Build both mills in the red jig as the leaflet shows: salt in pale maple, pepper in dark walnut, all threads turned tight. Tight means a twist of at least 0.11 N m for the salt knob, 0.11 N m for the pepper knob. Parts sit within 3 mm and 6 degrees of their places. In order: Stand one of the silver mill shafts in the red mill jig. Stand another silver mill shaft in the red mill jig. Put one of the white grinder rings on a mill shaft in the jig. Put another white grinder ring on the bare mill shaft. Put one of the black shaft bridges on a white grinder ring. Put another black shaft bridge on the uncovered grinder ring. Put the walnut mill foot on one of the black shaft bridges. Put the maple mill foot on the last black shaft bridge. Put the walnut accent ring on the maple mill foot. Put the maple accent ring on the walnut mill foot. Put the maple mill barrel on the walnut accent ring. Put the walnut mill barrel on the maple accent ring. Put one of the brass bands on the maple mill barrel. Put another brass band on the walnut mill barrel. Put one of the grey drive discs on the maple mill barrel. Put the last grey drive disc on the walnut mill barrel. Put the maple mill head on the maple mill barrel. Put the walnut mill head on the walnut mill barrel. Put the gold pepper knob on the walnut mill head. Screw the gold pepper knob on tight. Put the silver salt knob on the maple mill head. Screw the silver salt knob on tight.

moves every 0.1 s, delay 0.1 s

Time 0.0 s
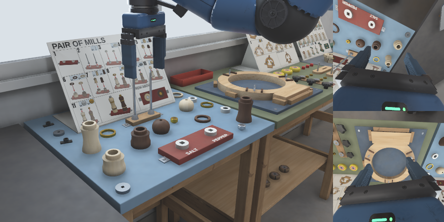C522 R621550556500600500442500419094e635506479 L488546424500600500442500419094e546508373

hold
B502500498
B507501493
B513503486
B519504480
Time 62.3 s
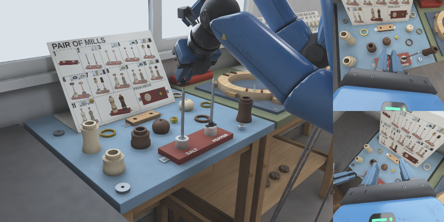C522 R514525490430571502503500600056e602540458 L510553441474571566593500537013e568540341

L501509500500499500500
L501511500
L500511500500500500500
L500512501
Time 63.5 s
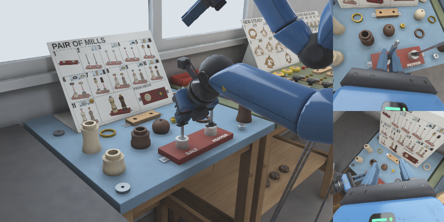C522 R514525490430571502503500600056e602540458 L510586441473571565593500538013e570538337

L500517500
L500512500
L500509500
L500505500
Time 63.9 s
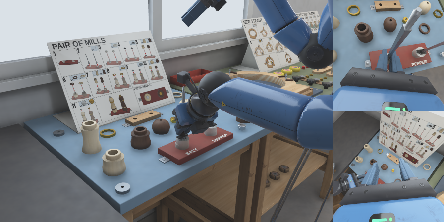C522 R514525489430571502503500600056e602540458 L510592441473571565593500538013e570538337

hold
L500501500
hold
L500501500500500500522
R500500500
hold
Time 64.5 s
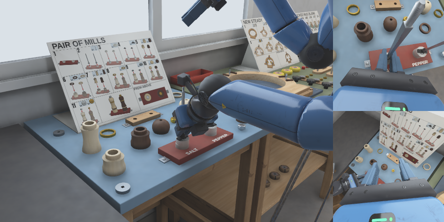C522 R514525489429571502503500600056e602540458 L510592441473570566593500538013e570538337

hold
hold
hold
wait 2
R495507495500497500503 L502495494
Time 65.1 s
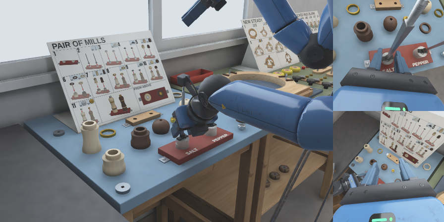C522 R514525489430571502503500600056e602540458 L510592442473570566593500538035e570538337

R489516489500493500500 L505490488
R485525484500489500500 L507488483
R482530480500487501500 L507487482
R480533478500486501500 L502490483498501499500
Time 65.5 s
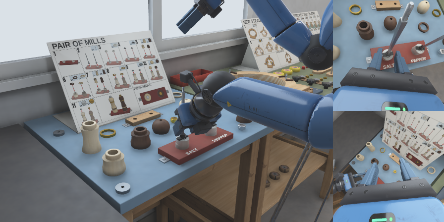C522 R509533484430571493491500600059e604541455 L512588436473570566593500538035e575534333

R479535477500485500500 L494493485495503498525
R478536477500484500500 L484498490493505497500
R478536477500484500500 L476502495492508497500
R479536476500484500500 L469504501493511498500
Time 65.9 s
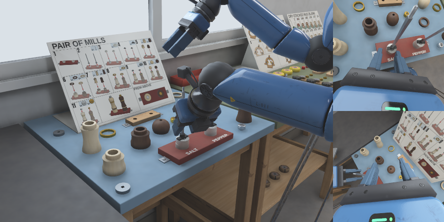C522 R499549474433571477468500595059e602541454 L508586430479576561595500532035e579537343

R479535476500484501500 L463504505495513498500
R480535475500484501500 L462501506500515499500
R480535475500484500500 L464499504505516501500
R481535474500483500500 L467497496508516501500
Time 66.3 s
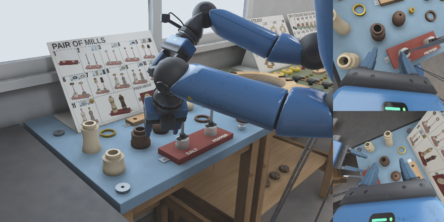C522 R490565463440571462446500584059e596538455 L492587432493578562599500512060e566544360

R483534474500484500500 L468497487510516500500
R485533476501485500500 L469497482510515500500
R486529478501486501500 L470497480510515500500
R489522482500489501500 L472498479510514499500
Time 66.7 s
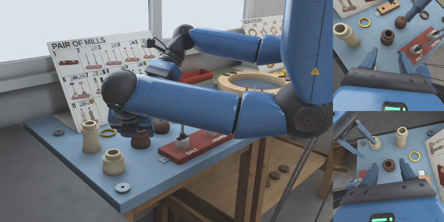C522 R483580453451571449428500569059e585533456 L479586427509568573599500488060e549546368

R493515487500493500500 L475499480509513498500
R497507494500497500500 L482499485506510498500
R500502498500499500500 L489499490504507499500
L496499495
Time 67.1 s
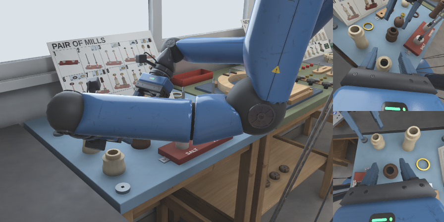C522 R480586448456570444422500562059e581530456 L469585419524558578596500470060e533544369

L499499499
hold
L500500500500500500500
hold
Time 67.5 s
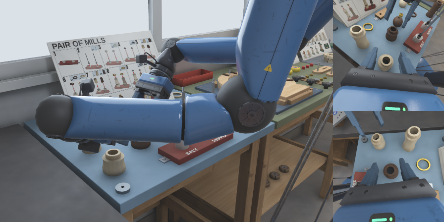C522 R480586448456570444421500562059e581530456 L468585418525557578595500469060e532544369

R500501500
R500509500
R500517501
R500518501
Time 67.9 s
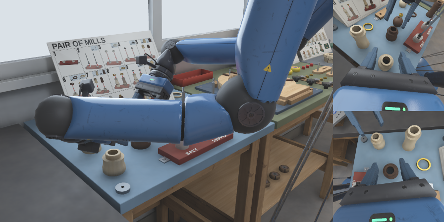C522 R480589448456571444421500562059e579529457 L468585418525557578595500469060e532544369

R500514500500500500460
R500508500500500500460
R500503500501500500460
hold
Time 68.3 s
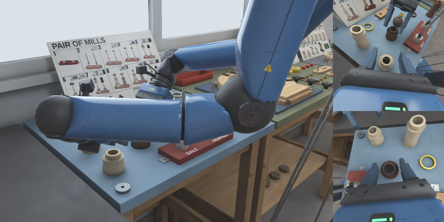C522 R480594448456571444421500562059e578528457 L468585418525557578595500469060e532544369

R501500500500500500500
R501500500499500500460
R500500500500500500490
R500500500500500500490
